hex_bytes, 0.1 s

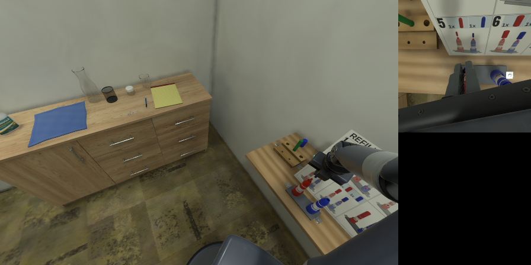R 468 582 295, 26 94 23, 66 0 -75, 6. Base. Camera 732, 0 75 66, 100 0 0

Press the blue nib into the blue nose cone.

76B8C177C7E67FF842FEE800800800
